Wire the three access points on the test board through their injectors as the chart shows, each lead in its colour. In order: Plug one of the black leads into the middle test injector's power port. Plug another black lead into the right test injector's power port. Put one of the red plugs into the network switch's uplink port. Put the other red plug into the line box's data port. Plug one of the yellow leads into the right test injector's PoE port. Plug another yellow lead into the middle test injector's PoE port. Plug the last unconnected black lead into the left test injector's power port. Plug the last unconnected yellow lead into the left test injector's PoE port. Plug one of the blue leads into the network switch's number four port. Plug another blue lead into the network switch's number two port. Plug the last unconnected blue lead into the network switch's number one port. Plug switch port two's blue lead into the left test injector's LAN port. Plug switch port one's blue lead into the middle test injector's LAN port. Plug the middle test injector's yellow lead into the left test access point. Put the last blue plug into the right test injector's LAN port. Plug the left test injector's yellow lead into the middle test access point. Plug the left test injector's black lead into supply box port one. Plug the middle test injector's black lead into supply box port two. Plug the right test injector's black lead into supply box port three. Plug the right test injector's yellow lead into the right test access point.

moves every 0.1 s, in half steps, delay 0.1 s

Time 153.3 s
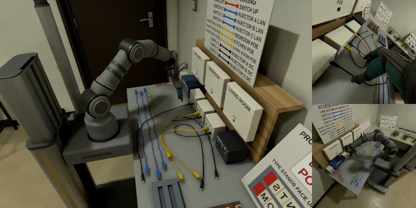C535 R525646478513599503504502400063t515499606i516584606m504566603e471567447

Rm501510499
hold
R498498499500498500500t500507501i500495501m500493500
R495498502500494500500t500513501i500489500m500488500
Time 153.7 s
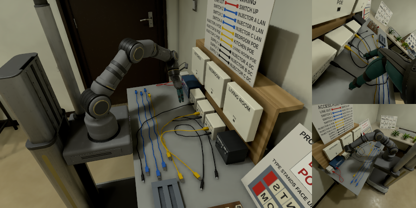C535 R525646478513599503504502400081t513490603i520588605m505589605e471567447

R486498508500482500500t500515501i500490500m500488500
R475500516500468500500t500512500i500493499m500488500
R463500525500456500500t499511500i500493499m500488500e476472489
R455500532500446500500t499513500i500489500m500488500
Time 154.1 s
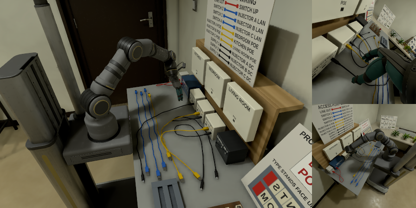C535 R523646480513599504514502401058t513505605i520576606m505575605e469565447

R452500540501440498500t500513500i500489500m500488500
R449500545501438498500t500510500i500488500m500490500
R447502548501438498500t500503500i500495500m500495500
R448500551500438500500t500503500i500494500m500497500
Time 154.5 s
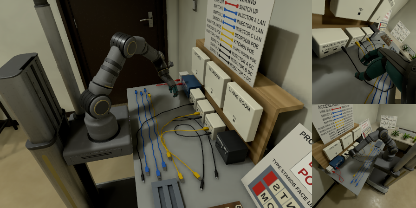C535 R514647487511599508548502412031t513518605i520563606m505561605e463559446

R445500554500438500500t501504499i500497499m500497499
R443500557500438500500t502518495i499491498m500491497
R439502560501438498500t500505499i500497499m500497499
R436502560501438498500t501513496i499493499m500494498
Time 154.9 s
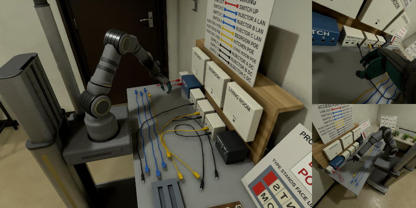C535 R504647498508599512578501437019t513525604i520557605m505555604e458556445

R434502559500438500500t499491502i501503501m500504502
R431504557500438500500
R434512557500438500500m500505502
R438520552501438498500
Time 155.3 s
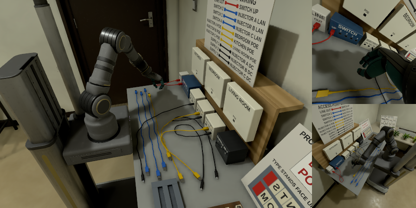C535 R492648509503599513596501472017t513526603i520555605m505555605e454554446

R447530546500442500500
R456534537502446501500
R466532527502456501500e508510509
R480524516502470501500
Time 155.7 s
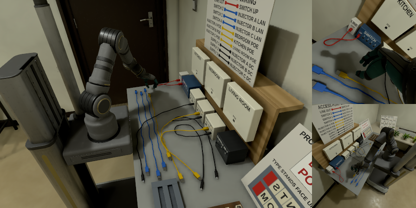C535 R481653518499599513600500509023t513521604i520557605m505557605e452555448

R491512508500484500500
R498504503
hold
R501500498502500501500
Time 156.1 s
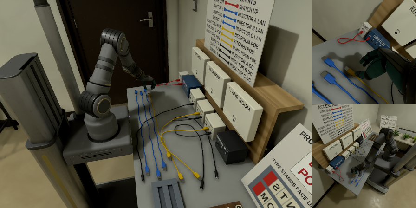C535 R478656521497599513597500523023t513521604i520557605m505557605e454556449

hold
hold
hold
R501504498
R499512497
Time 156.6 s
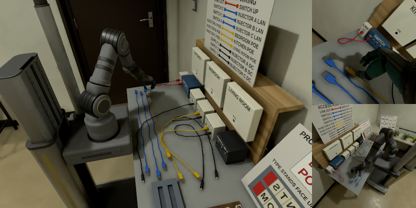C535 R478656521497599514597500523023t513521604i520557605m505557605e454556448

R499528497500502500500
R501542498
R500548500
R500546500500502500500
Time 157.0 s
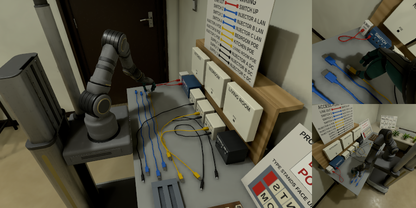C535 R478661521497599513598500522023t513521604i520557605m505557605e454558451

R501536498
R501528498
R501520498
R501512498
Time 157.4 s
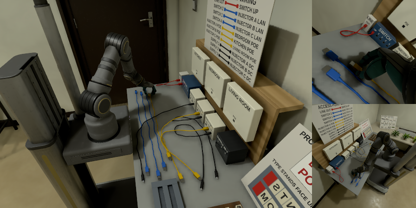C535 R478668521497599513598500521023t513521604i520557605m505557605e455562455

hold
R501502498
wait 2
Rt500505500i500496500m500495500
hold
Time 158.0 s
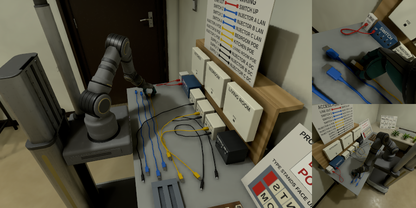C535 R478670521497599513598500521023t513521604i520557605m505557605e455563456

Ri500495500m500494500
R503502499t500505500i500495500m500494500
Rt500506500i500495500m500494500
Rt500502500i500495500m500494500
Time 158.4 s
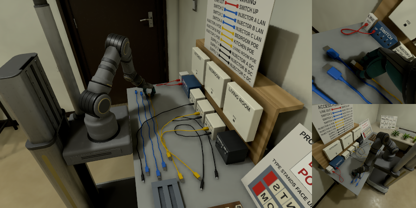C535 R478669521497599513598500521016t512523605i520552605m505551606e455563456

Ri500495500
Ri500495500m500500499
Rt500505499i499498500m500498499
Rt501510498i499498499m500496498
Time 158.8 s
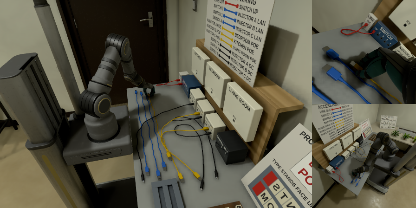C535 R478669521497599514598500521012t512522605i521547606m505547606e456563456

Rt501514497i498497498m500493498
Ri499496498
hold
hold
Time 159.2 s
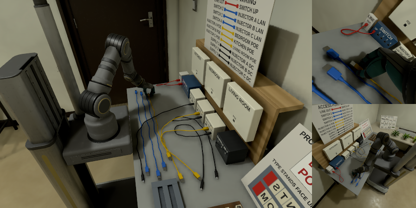C535 R478669521497599514598500521011t512523605i520546605m506546606e455563456

R503498499501502498500t502518495i499494498m499492496
R503492499t502523493i498492497m498490495
R504476497501506498500
R505460496500510500500i498491497
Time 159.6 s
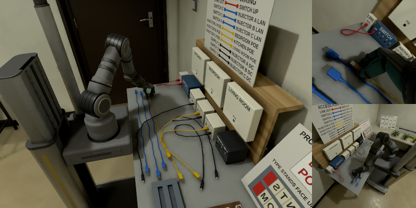C535 R478669521497599514598500521010t512524605i520546605m506546606e455563456

R510446490500520500500t502522492
R520442484500528500500
R532442476500538500500
R542446471500546500500
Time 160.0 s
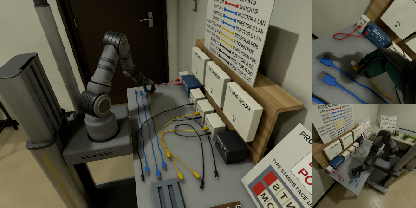C535 R480661520499599514599500510009t513525605i520547606m504546606e454559452

R550458464500550500500t502518494i498491496m501490495
R558470459500552500500t502518494i497489495
R563484453500552500500t502516495i498490496
R567492450500554500500t501514496i498492497m500493496
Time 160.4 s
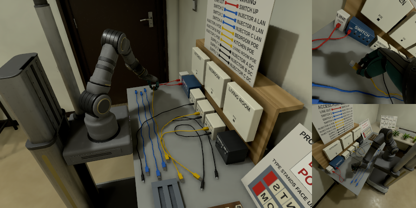C535 R488653514503599514598500480007t513526605i520547606m505545606e454557449

R567498450499552502500
R569500451500552500500
R569500451500552500500
R569498451500554500500
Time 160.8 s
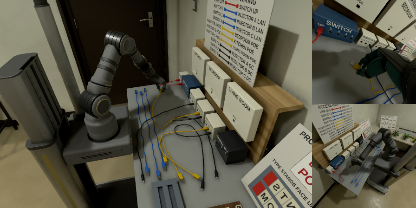C535 R500652505507599513586500449008t513526605i520547606m505545606e458559449

R570498450500554500500
R569500451500552500500
R569504451498552499500t501517495i498491497m500492496
R565508454498552499500t502518494i498490496m500491496e541536505
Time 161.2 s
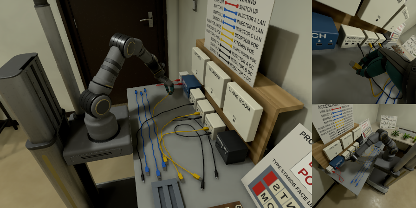C535 R513652496511599510565501424008t513526605i520547606m505545606e463562450

R559514460500548500500t502520493m499490495
R555522467500544500500
R546530480500538500500
R541534489500532500500i497490496m500491495
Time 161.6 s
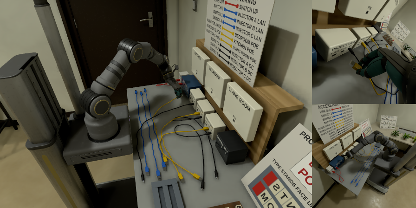C535 R524654489513599505538500408007t513526605i521547606m504544606e470569451

R533534498501524498500
R527530501501518498500
R519522504501512498500
R511514501
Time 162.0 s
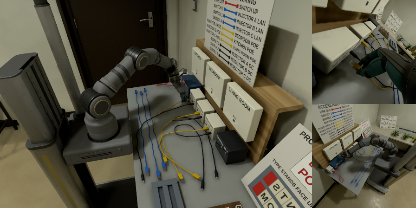C535 R530661487514599503521500402007t513526605i520547606m505544606e475579454

R505506498500504500500t501517494i498491496m500493496
Rt501514495i498492497m500494497
hold
hold
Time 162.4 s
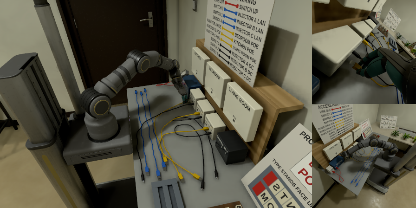C535 R532663488514599502518500402007t513526605i520547606m505544606e476583455

R503498499t501513496i499493497m500495497
R505498498496502503500t501511497i499493498m500495498
R508498498494504503500i499494498m500496498
R509498496494504503500t501510498
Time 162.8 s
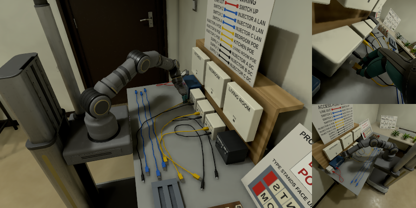C535 R532662488514599502517499402008t513526605i521547606m505545606e476583455

R511496497495504502500t501509498
R511496497i498495498
R509498500
R509500500
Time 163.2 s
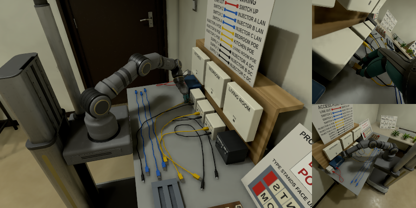C535 R534662487512599498515496401008t513525605i521547606m505545606e477588457

R509500500
R507500499
R507498499
R507498499t500509498
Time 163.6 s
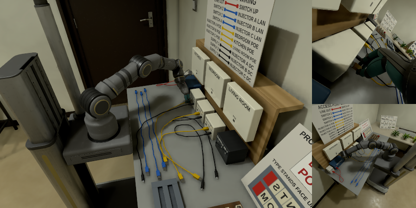C535 R535662488512599497515496401008t514525605i520547606m505545606e477590457

R509498500
R501498498t501510497
hold
Ri499494498
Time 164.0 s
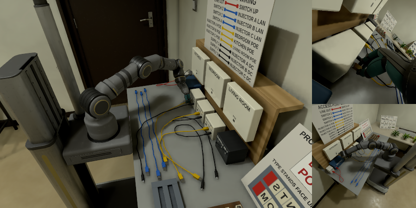C535 R535662488512599497515495401008t513526605i520548606m505545606e477591457

hold
hold
hold
R498498499t502511498m499495498
R495500497
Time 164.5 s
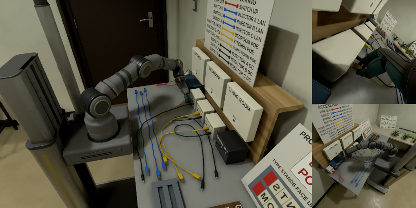C535 R535662488512599497515496401008t513526605i520548606m505545606e477590457

R489500496t501509498
R482500495t501508497i499495498m500496498
R479498493
R481498494t501508498
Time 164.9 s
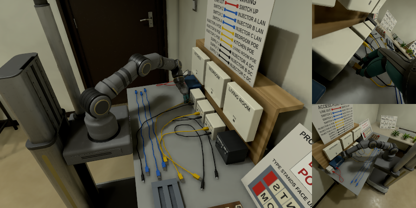C535 R533662487512599498515496401008t514525605i521548606m505544606e476588457

R484498496m500497499
R490498497
R495500497499500502500
hold
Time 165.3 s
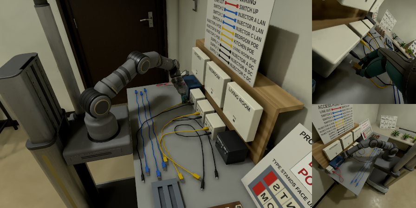C535 R530662487512599497515496401008t514525605i521547605m505544606e475584456

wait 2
R501498498
R504496500503500499500
R509496500504500500500
R512496502506500501500
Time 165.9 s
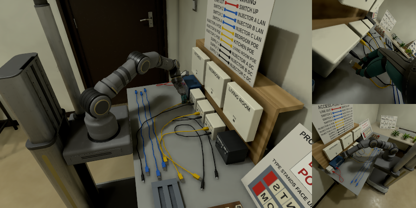C535 R530662487512599497515496401008t514525605i521547605m505545606e475585456

R512496502
R511498501
R509498500
R510500499
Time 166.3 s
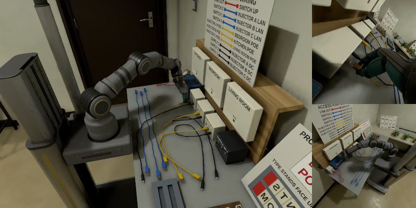C535 R532662487511599500515498401008t514525605i521547605m505545606e476585456

R510498499
R510498499
R509498500
R509500500
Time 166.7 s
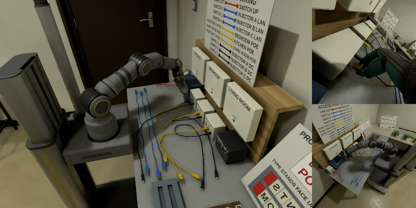C535 R534662488511599500515498401008t514525605i521547605m505545606e477587456

R507500499
R507498499
R501498498t500510498m500496498
hold
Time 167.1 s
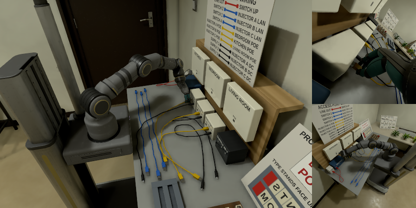C535 R535662488511599500515498401008t513525605i521547605m505545606e477589456

hold
hold
hold
hold
R498498499t501510497
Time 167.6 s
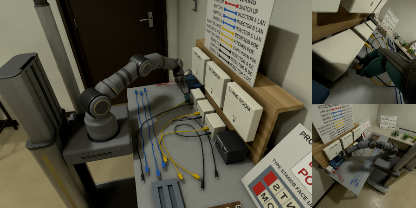C535 R535662488511599500515498401008t513525605i521547605m505545606e477588456

R495498497t501511497
R489498496t501510497
R482498495t500508498i499496499
R481500494
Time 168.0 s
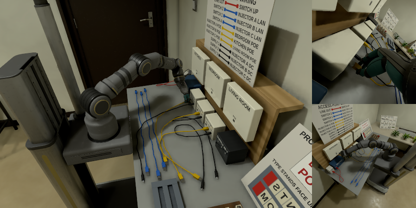C535 R534662488512599500515498401008t514526605i521548605m505545606e477587456

R481500494
R485500494
R490498497
hold
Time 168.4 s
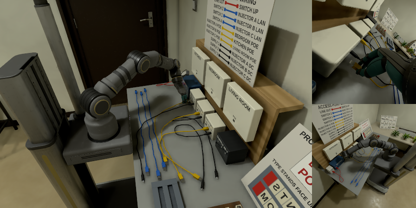C535 R530662487512599500515498401008t514525605i521548606m505545606e476583456

hold
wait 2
R504500497502500501500
R509502496501500503500
R512504495503502504500
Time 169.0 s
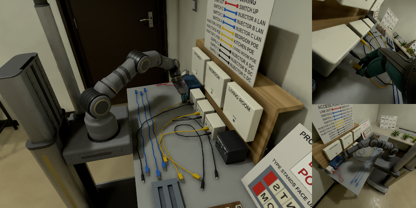C535 R530662487511599500515499401008t514525605i521548606m505545606e475583456

R513504493
R512502495
R510500499
R509500500
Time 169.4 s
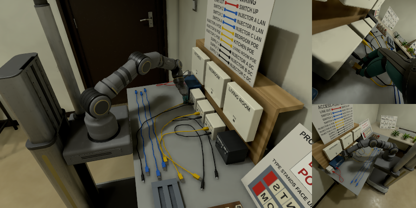C535 R533663486510600501514500401008t514525605i521548606m505545606e477585455

R509500500
R512498500
R512498500
R509498500
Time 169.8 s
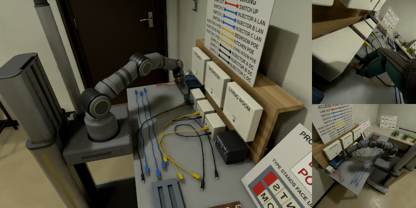C535 R534663487510600501514500401008t514525605i521548606m505545606e477587456

R507500499
R507498499
R507498499
R507498499
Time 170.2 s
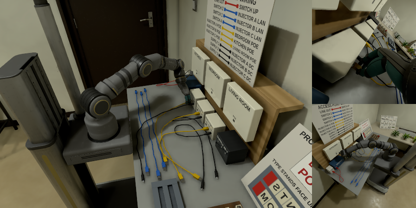C535 R536663487510600501514500401008t513525605i521548606m505545606e478588456

R507498499
R501500498t501510497i499495498
Rt502510497
hold
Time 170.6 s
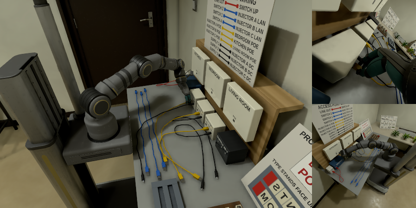C535 R536663487510600501514500401008t513525605i521547606m505545606e478589456

R501498498
hold
hold
Rt502515496i498493498m499494497
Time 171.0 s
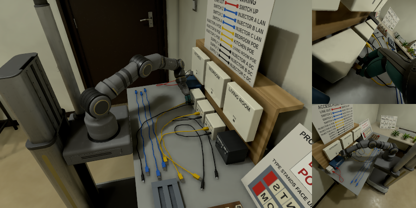C535 R536663487510600501514500401008t514525605i521547605m505545606e478589456

Rt503528489i496487495m499488493
R502498501t505540478i495480490m498481488
R501498503t505535482i496482491m499484490
Rt504534482m499484490
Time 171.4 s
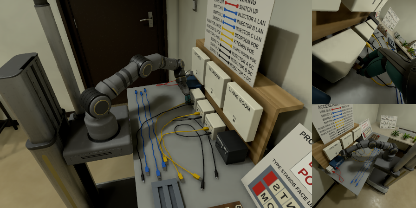C535 R536663487510600501514500401006t513527605i519547606m505544605e478589456

Rt505537479i497479490m498482488
R502498501500500500500t505540475i497477488m498480486
R504498500t506542473i496476487m497479485
R506498501
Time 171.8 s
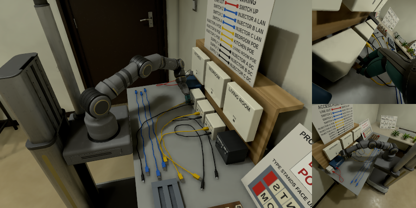C535 R536663488509600501514499401006t514528605i519548606m505544606e478589456

R508498502t506541474
R511498504
R514500503
R517500503
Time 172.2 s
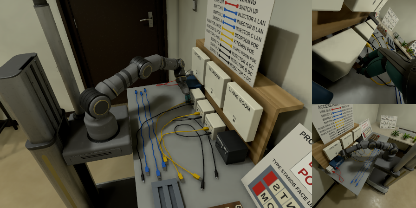C535 R536663488509600500514499401005t514528605i521548606m505544606e478591457

R503500499500500500500
hold
hold
R503500499
